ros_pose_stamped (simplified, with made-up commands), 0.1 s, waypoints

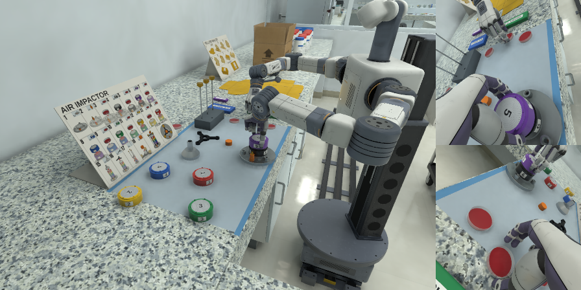R 487 -155 27, 0 0 -100, 17 99 0, 63, tips 15 8 124, 24 86 125, 6 86 125, -10 40 66, -21 39 59. L 498 184 78, 0 0 -100, -17 99 0, 66, tips 15 -7 125, 24 -88 126, 7 -88 125, -10 -42 56, -22 -41 51. Base. Camera 589 1097 567, 6 -87 -49, -100 -7 0
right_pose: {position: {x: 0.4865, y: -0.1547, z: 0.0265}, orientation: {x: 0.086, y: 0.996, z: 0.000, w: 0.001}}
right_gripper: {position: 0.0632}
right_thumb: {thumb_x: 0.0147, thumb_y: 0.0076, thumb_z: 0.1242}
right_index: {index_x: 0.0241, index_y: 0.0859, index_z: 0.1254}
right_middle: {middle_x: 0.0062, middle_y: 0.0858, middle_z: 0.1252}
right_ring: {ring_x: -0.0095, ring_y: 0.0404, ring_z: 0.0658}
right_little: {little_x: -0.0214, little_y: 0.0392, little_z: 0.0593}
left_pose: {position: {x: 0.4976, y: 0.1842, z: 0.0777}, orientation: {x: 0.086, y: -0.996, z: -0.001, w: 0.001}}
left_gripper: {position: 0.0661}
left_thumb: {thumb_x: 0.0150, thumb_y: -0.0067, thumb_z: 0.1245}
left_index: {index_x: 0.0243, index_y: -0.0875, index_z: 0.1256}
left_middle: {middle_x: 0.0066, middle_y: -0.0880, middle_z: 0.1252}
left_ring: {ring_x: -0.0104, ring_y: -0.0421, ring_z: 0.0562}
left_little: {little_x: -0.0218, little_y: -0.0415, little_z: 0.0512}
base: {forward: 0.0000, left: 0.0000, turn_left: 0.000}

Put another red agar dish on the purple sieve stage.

right_pose: {position: {x: 0.4865, y: -0.1547, z: 0.0165}, orientation: {x: 0.084, y: 0.997, z: 0.001, w: 0.002}}
right_gripper: {position: 0.0636}
right_thumb: {thumb_x: 0.0149, thumb_y: 0.0071, thumb_z: 0.1242}
right_index: {index_x: 0.0241, index_y: 0.0864, index_z: 0.1254}
right_middle: {middle_x: 0.0061, middle_y: 0.0863, middle_z: 0.1252}
right_ring: {ring_x: -0.0095, ring_y: 0.0406, ring_z: 0.0656}
right_little: {little_x: -0.0210, little_y: 0.0390, little_z: 0.0593}
left_pose: {position: {x: 0.4976, y: 0.1842, z: 0.0697}, orientation: {x: 0.086, y: -0.996, z: -0.001, w: 0.001}}
left_gripper: {position: 0.0519}
left_thumb: {thumb_x: 0.0161, thumb_y: -0.0244, thumb_z: 0.1235}
left_index: {index_x: 0.0227, index_y: -0.0789, index_z: 0.1255}
left_middle: {middle_x: 0.0065, middle_y: -0.0782, middle_z: 0.1241}
left_ring: {ring_x: -0.0097, ring_y: -0.0413, ring_z: 0.0571}
left_little: {little_x: -0.0206, little_y: -0.0397, little_z: 0.0527}
base: {forward: 0.0000, left: -0.0002, turn_left: 0.000}
